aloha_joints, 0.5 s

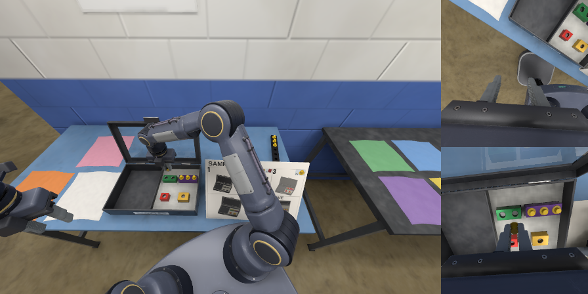R joints -27 54 6 76 -26 62 70, 504 42 150, 0 0 -100, -43 -90 0, 12. L joints 16 -9 10 107 -18 80 -3, 316 323 331, 0 0 -100, 1 -100 0, 50. Torso joints 589. Base. Head -24 49. Camera 44 -31 750, 60 -27 -75, -41 -91 0
[0.285, -0.165, 0.167, 1.870, -0.323, 1.399, -0.060, 0.45, -0.463, 0.946, 0.108, 1.335, -0.446, 1.090, 1.229, 0.11, 0.589, 0.000, 0.000, 0.000, -0.420, 0.852]

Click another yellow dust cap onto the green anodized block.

[0.285, -0.165, 0.167, 1.870, -0.323, 1.399, -0.060, 0.45, -0.457, 0.969, 0.098, 1.355, -0.454, 1.044, 1.236, 0.00, 0.589, 0.000, 0.000, 0.000, -0.420, 0.852]
